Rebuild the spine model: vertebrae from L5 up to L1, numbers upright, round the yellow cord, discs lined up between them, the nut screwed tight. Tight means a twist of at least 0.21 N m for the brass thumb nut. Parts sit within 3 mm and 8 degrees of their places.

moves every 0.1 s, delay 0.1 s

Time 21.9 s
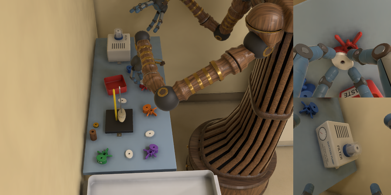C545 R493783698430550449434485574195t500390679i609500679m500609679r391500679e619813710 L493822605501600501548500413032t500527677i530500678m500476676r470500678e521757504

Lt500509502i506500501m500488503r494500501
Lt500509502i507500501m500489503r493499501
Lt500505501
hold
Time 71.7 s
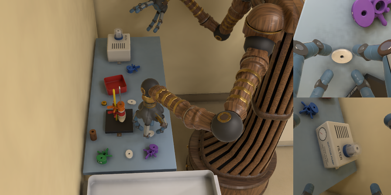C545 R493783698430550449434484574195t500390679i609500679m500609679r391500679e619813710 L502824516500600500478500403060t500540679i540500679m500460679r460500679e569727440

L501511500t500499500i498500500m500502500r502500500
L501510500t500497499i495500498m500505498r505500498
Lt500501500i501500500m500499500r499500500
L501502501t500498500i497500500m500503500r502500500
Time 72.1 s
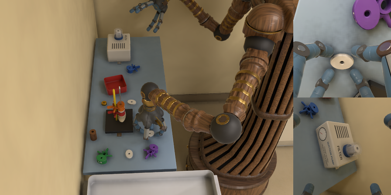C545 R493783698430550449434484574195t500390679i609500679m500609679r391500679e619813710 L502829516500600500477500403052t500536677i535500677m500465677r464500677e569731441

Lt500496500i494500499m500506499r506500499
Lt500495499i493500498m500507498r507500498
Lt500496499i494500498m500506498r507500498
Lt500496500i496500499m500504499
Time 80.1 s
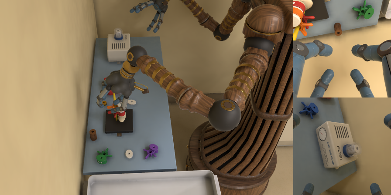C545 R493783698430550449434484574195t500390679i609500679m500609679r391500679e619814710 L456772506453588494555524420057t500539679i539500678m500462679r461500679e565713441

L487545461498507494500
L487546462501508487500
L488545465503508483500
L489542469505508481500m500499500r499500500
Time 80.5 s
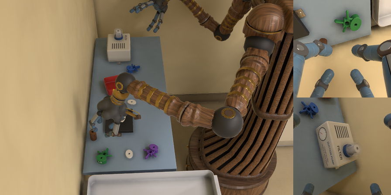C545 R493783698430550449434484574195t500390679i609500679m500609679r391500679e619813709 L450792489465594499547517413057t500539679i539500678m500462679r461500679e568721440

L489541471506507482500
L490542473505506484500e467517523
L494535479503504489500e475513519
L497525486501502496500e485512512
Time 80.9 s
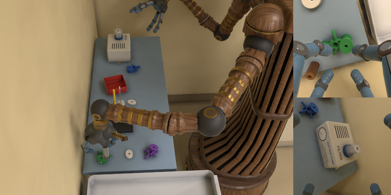C545 R492783698430550449434484574195t500390679i609500679m500609679r391500679e619813709 L446811477491599510541513410058t500539679i539500678m500461679r461500679e556729448

L499513493
hold
hold
hold
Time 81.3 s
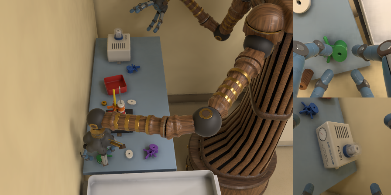C545 R493783698430550449434484574195t500390679i609500679m500609679r391500679e619813709 L446817474493599511541513410058t500539679i539500678m500461679r460500679e553732450

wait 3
L501498501
hold
hold
L501510501500500499500
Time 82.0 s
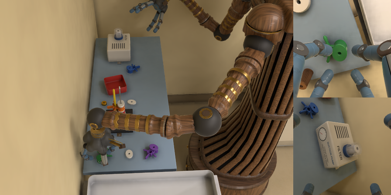C545 R493783698430550449434484574195t500390679i609500679m500609679r391500679e619813709 L445816474492599510541513410058t500539679i539500678m500461679r460500679e553732450

L501521501
L501522501
L501516501
L502508500
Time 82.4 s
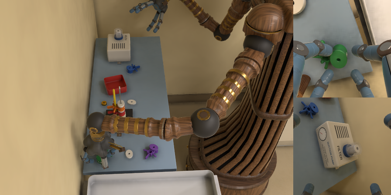C545 R492783698430550449434484574195t500390679i609500679m500609679r391500679e619813709 L445824474493599511541513410058t500539679i539500678m500461679r460500679e552736452

hold
L501499501
Lt500498500i498500500m500503500r502500500
Lt500492500i493500500m500508500r508500500
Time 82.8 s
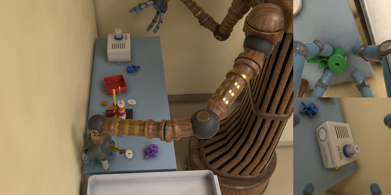C545 R493783698430550449434484574195t500390679i609500679m500609679r391500679e619813709 L445826474493599511541512410058t500539679i539500678m500461679r460500679e552738452

Lt500489500i489500500m500512500r511500500
Lt500488500i489500500m500512500r512500500
Lt500488500i501499500m501499500r512500500
Lt500500499i497498498m502504498r501500499
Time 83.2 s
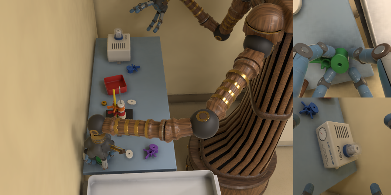C545 R493783698430550449434484574195t500390679i609500679m500609679r391500679e619813709 L445826474493599511541512410039t500528679i532502680m498469680r470500679e552738452

Lt500500498i492499496m502510495r502500497
Lt500499497i488500495m501515494r504500496
Lt500498499i492498497m501510496r503500498
Lt500498499m502508497
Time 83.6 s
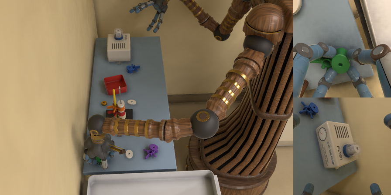C545 R492783698430550449434484574195t500390679i609500679m500609679r391500679e619813709 L445826474493599511541512410037t500527678i531502678m498470679r474501677e552738452

Lr503499498
Lt500497498
Lr504498498
L501497501i492497497
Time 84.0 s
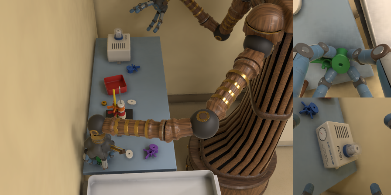C545 R493783698430550449434484574195t500390679i609500679m500609679r391500679e619813709 L445826474493599511541512410037t500527678i531502678m498470679r474501677e552738452

L502489501t500496498i491497496m502510496r505498498e499492499
L502479502500499501500i490498496m502511495r506499497e499488497
L504467507498494504500e507485491
L507461515497488507500r506499498e517481485
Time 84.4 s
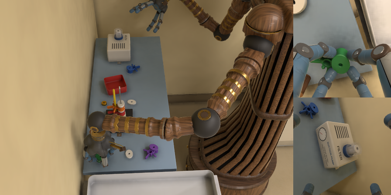C545 R492783698430550449434484574195t500390679i609500679m500609679r391500679e619813709 L445820475492599510543513410036t500526677i531502678m498470679r474501677e553735451

L509461518497482512500r505498498
L510465520497477516500
L510468521499475517500
L509470522502475518500
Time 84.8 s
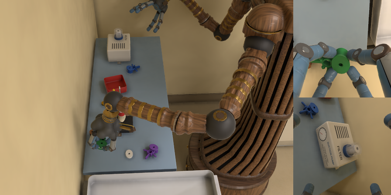C545 R493783698430550449434484574195t500390679i609500679m500609679r391500679e619813710 L448804482470595499564519426036t500526677i531502678m498470679r474501677e564727443

L509470522504475518500
L510470524506475517500
L511469526510475515500e508515499
L511467527513475513500e501516503
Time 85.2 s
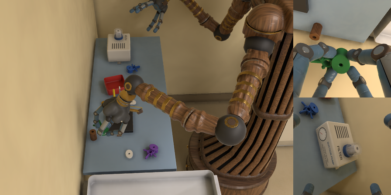C545 R493783698430550449434484574195t500390679i609500679m500609679r391500679e619813710 L451792490451586490578539452036t500526677i531502678m498470679r474501677e573730439

L511467528514474507500e490514507
L511467530516474502500e479507511
L510468531517474497500e470500515
L509471530517474492500e463496519
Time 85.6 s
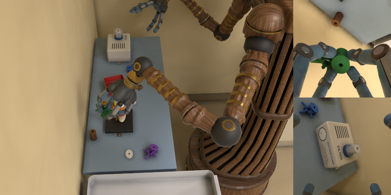C545 R493783698430550449434484574195t500390679i609500679m500609679r391500679e619813710 L456776504445583487583555501036t500526677i531502678m498470679r474501677e570736441

L509473530515475488500e458492523
L509475530513476485500e457476523
L510478531511476484500e460452521
Re500499499 L510480531508475483500e464437521
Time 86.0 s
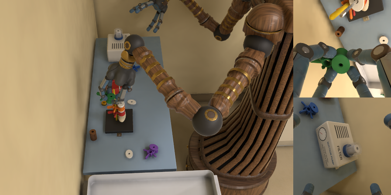C545 R492783698430550449434484574195t500390679i609500679m500609679r391500679e619813709 L460765517466593489582535544036t500526677i531502678m498470679r474500677e554731450

L511482534506476483500e466433526
L512486537504480485500e469448529
L511493532502487490500e478466524
L509500524501494495500e487475517
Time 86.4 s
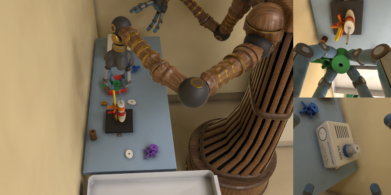C545 R493783698430550449434484574195t500390679i609500679m500609679r391500679e619813709 L465759530489599489570516570036t500526677i531502678m498470679r474500677e540705459

L506501512e494486509
hold
hold
hold
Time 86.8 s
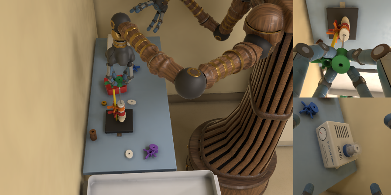C545 R493783698430550449434484574195t500390679i609500679m500609679r391500679e619813710 L468759537493599489566513574036t500526677i531502678m498470679r474500677e537698463

hold
hold
L501500501
L501500500
hold
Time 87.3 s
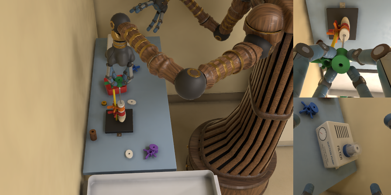C545 R493783698430550449434484574195t500390679i609500679m500609679r391500679e619813710 L467760537494599489566512574036t500526677i531502678m498470679r474500677e537698463

hold
hold
L502503500500502502500
L502508500500503503500
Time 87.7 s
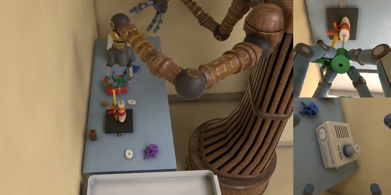C545 R493783698430550449434484574195t500390679i609500679m500609679r391500679e619813710 L467760537493599489567512573036t500526677i531502678m498470679r474500677e537698463

L502510499501502502500
L501509499
L501511500500501500500
L501513501
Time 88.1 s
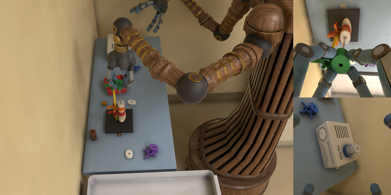C545 R493783698430550449434484574195t500390679i609500679m500609679r391500679e619813710 L467765537491599491568513572036t500526677i531502678m498470679r474500677e539701461

L501515500
L502518500e498508501
L502523500e498511501
L501527500e497515502
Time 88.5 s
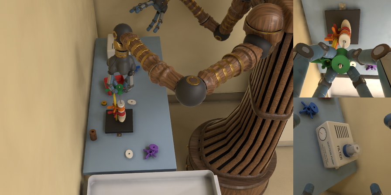C545 R493783698430550449434484574195t500390679i609500679m500609679r391500679e619813710 L467771537491599490569513571036t500526677i531502678m498470679r474500677e538705461

L501528500e498517501
L501526500e499517500
L502524500e499515501
L502519500e499510501
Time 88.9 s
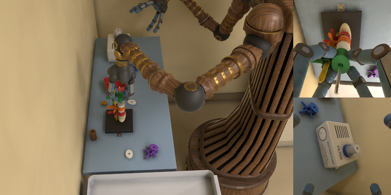C545 R493783698430550449434484574195t500390679i609500679m500609679r391500679e619813709 L467785537491599490569513571036t500526677i531502678m498470679r474500677e538712461

L501514500
L501510500t500497499i492498497m501508497r504498499
L502505500t500499500i497499499m500503499r501499500
L503500500t500501500i501500500m500499500r499500500
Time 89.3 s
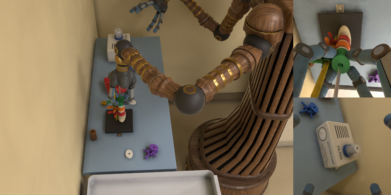C545 R493783698430550449434484574195t500390679i609500679m500609679r391500679e619813710 L467792537491599490569513571036t500526677i531502678m498470679r474500677e538716461

L504500500i501500500m500499500r499500500
L505500500t500502500i502500500m500499500r498500500
L506498500t500503500i502501500m500499500r497500500
L506497500t500507500i505501499m500496499r493500500
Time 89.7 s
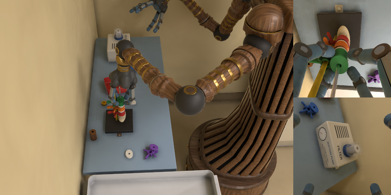C545 R492783698430550449434484574195t500390679i609500679m500609679r391500679e619813710 L468791537490599490569514571042t500528678i534501679m499466680r472500677e538716461

Lt500510501i508500499m500492499r489500501
Lt500509501i508499499m500493498r490500501
Lt500506501i505499500m501495499r493500501
Li500499500m501499500
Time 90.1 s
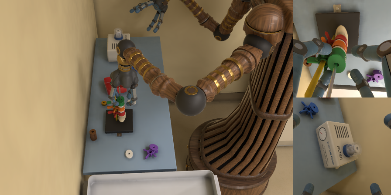C545 R493783698430550449434484574195t500390679i609500679m500609679r391500679e619813710 L470791537491599490569514571058t500538678i542501678m499460679r463500678e539716460

L501497501i497499500
L501488501
L501476500m500501500
L502465500e500480500
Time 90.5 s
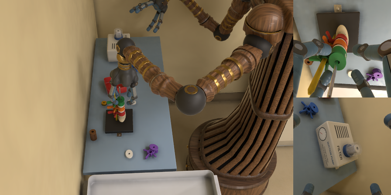C545 R492783698430550449434484574195t500390679i609500679m500609679r391500679e619813710 L469787537491599490569514571062t500540679i541500678m500458679r460500678e539715460

L505460500t500499500i499500500m500502500e499477502
L519467502500501503500t500497499i497500499m500503499r503500499e507483495
L534482506500502507500t500499500i499500500m500501500r501500500e517493484
L541505512501504514500t500498499i498500499m500502499r503500499e521506481
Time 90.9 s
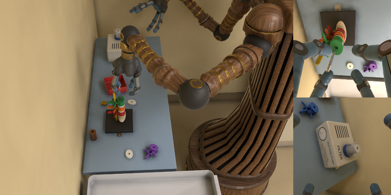C545 R492783698430550449434485574195t500390679i609500679m500609679r391500679e619814710 L475773538487599490569516570058t500539678i539500678m500461678r461500678e541706458

L541526520502506519500t500496498i494500498m500506498r506500498
L533540525503507517500t500501500i501500500m500499500r499500500
L523545528503507512500t500499500i498500500m500502500r502500500e500537501
L513548530503507503500t500501502i502500502m500498502r498500502e490533510
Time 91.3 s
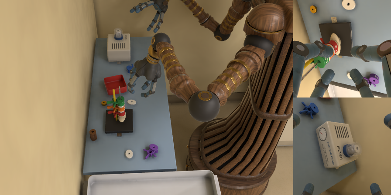C545 R493783698430550449434484574195t500390679i609500679m500609679r391500679e619813709 L489785547462592495569532565055t500537678i537500677m500463677r463500677e549714452

L504547531503507494500t500500501i500500501m500501500r501500500e482529518
L494546531501507484500t500496499i494500498m500506498r506500498e472524527
L485544530500507478500t500499500i501500500m500499500r499500500e464520539
L477536528499505477500t500497499i497500499m500503499r503500499
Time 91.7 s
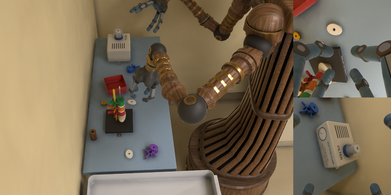C545 R493783698430550449434484574195t500390679i609500679m500609679r391500679e619813710 L489807561475597501579520558050t500535678i535500677m500465677r466500677e541726460

L473528524499504480500t500501501i502500502m500498502r498500502
L476518518500503488500t500499500i499500500m500501500r501500500
L483509511500501496500t500496498i494500498m500506498r506500498
L492503505t500501501i501500501m500499501r499500501
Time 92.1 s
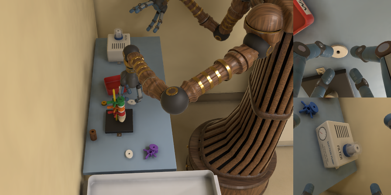C545 R492783698430550449434485574195t500390679i609500679m500609679r391500679e619813710 L479818570501600500585500553050t500535678i535500678m500465678r465500678e527733477

Lt500503501
hold
Lt500501500
hold
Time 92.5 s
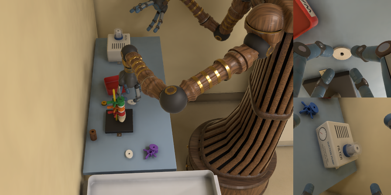C545 R493783698430550449434484574195t500390679i609500679m500609679r391500679e619813710 L478819571500600500585500553053t500536679i536500679m500464679r465500679e525734479

hold
L501499499
hold
L501499499
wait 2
L501508499e499502502
L501516499e500508503
